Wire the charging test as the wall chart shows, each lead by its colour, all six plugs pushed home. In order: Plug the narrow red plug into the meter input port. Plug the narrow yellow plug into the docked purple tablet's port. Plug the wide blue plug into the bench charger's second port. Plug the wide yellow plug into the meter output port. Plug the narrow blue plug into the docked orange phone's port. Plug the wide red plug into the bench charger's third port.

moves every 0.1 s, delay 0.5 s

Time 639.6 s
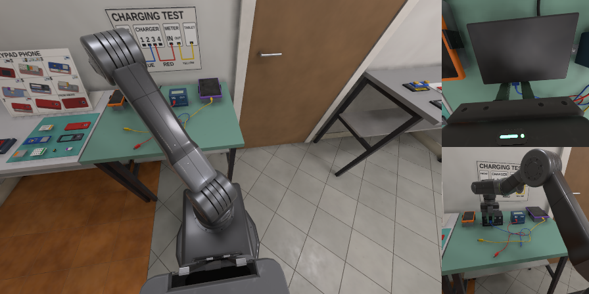C553 R390631419500600500599500514022e438541346

R502486485500498500497
R500485478500492500500
R498489472500486500500
R494494469500477500507
R490498468500469500500
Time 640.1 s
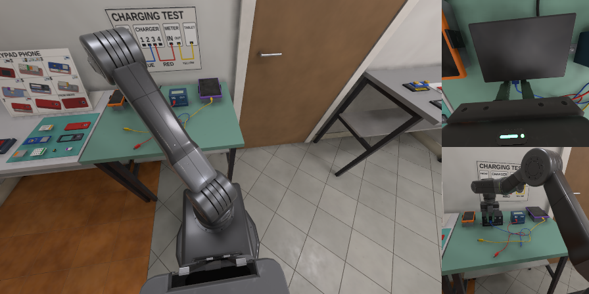C553 R390628416500600500599500515022e439539344

R487501469500465500500
R486501470500463500500
R486501471499462500500
R487501471499463500500
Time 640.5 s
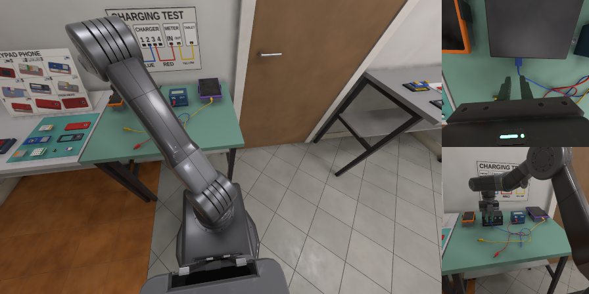C553 R388624404500600500591500542019e440533337

R488502473500466500500
R490501477500471500500
R493500484500480500500
R497500490500488501500
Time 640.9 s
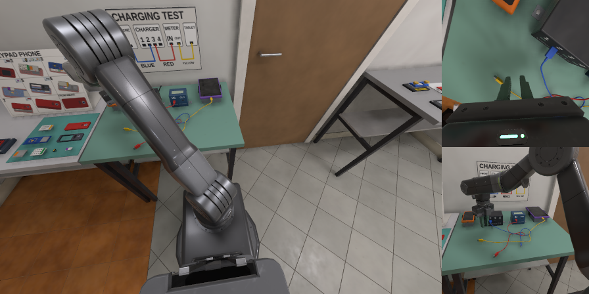C553 R382625393500600500560500580019e439530330

R499500495500494501500
hold
hold
hold
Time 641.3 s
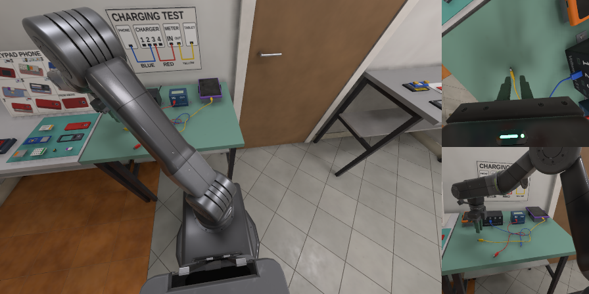C553 R377626383501600500520500598019e438529325

R505505504505499499500
R508512508510497498500
R509515508512496498500
R509514508512497499500
R506512505508498500500
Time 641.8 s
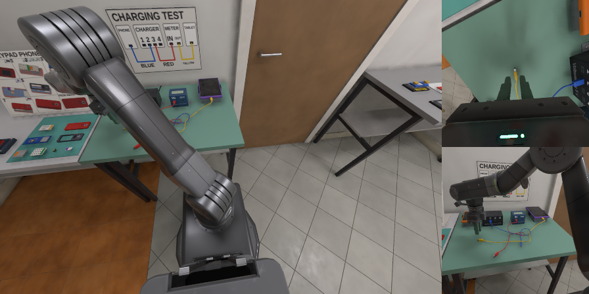C553 R377626382500600500515500599019e438528324

R503510501504499500500
R501509499502500500500
R501507498
R501504495498500500500
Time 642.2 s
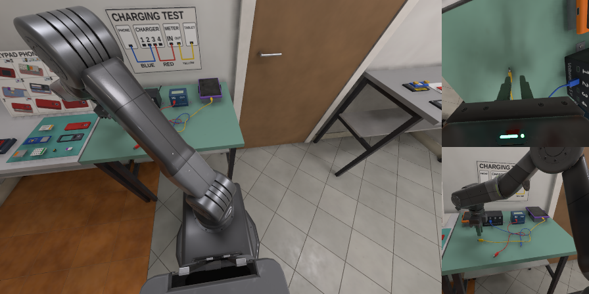C553 R380632386502599516510483598019e438528322

R500502492494500501500
R500505491487501501500
R500507490479501502500
R500509491476500502500
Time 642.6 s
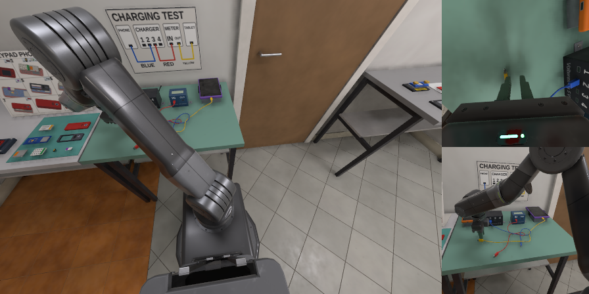C553 R380636386502598520509480597019e437529322

R501508493477500502500
R500502492483500502500
R500499490
R500500491506500500500
